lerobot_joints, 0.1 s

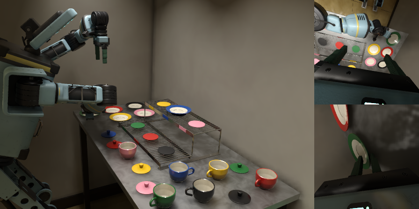R joints 104 -3 -114 92 30 -26 -30, 410 228 30, 22 75 -62, -15 -60 -78, 23. L joints 136 11 -71 83 111 -115 80, 431 22 418, 0 0 -100, 0 100 0, 110. Torso joints 434. Base. Camera -9 -1395 666, 46 83 -32, 88 -48 3
{"right_j1.pos": 104.3, "right_j2.pos": -2.5, "right_j3.pos": -114.2, "right_j4.pos": 92.4, "right_j5.pos": 30.3, "right_j6.pos": -26.4, "right_j7.pos": -29.6, "right_grip.pos": 21, "left_j1.pos": 136.2, "left_j2.pos": 10.9, "left_j3.pos": -70.5, "left_j4.pos": 82.6, "left_j5.pos": 111.1, "left_j6.pos": -115.0, "left_j7.pos": 80.3, "left_grip.pos": 100, "t1.pos": 434.5, "forward.pos": 0.0, "left.pos": 0.0, "turn_left.pos": 0.0}

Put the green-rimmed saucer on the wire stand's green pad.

{"right_j1.pos": 104.1, "right_j2.pos": -3.7, "right_j3.pos": -114.3, "right_j4.pos": 90.6, "right_j5.pos": 30.8, "right_j6.pos": -25.9, "right_j7.pos": -29.8, "right_grip.pos": 21, "left_j1.pos": 136.2, "left_j2.pos": 10.9, "left_j3.pos": -70.5, "left_j4.pos": 82.6, "left_j5.pos": 111.1, "left_j6.pos": -115.0, "left_j7.pos": 80.3, "left_grip.pos": 100, "t1.pos": 434.5, "forward.pos": 0.0, "left.pos": 0.0, "turn_left.pos": 0.0}
